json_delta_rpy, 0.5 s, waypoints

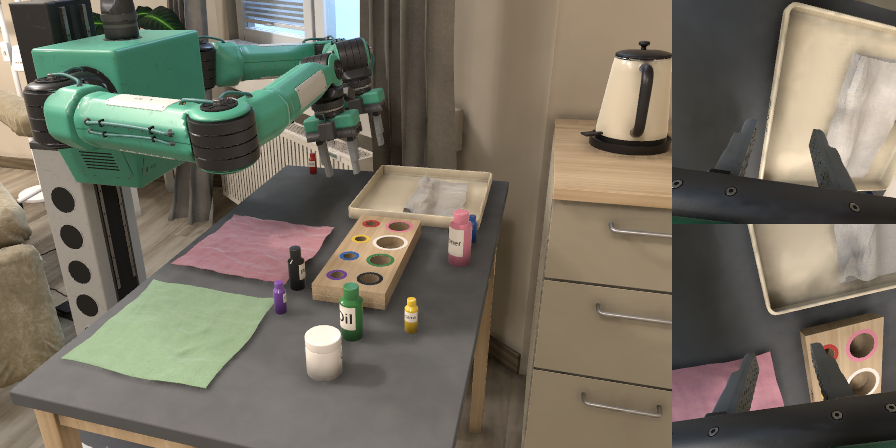R 536 27 927, 19 0 -98, 98 -1 19, 52. L 538 231 929, 18 -1 -98, 98 -2 18, 52. Base. Camera 917 -1161 1355, -29 87 -41, 95 30 -4

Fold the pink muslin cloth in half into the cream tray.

{"right": {"position": {"x": -110.5, "y": -165.7, "z": 4.3}, "rotation": {"roll": 0.3, "pitch": 8.7, "yaw": -1.8}, "grip": 0.50}, "left": {"position": {"x": -105.8, "y": -166.5, "z": 5.3}, "rotation": {"roll": 0.0, "pitch": 8.5, "yaw": -1.8}, "grip": 0.50}}
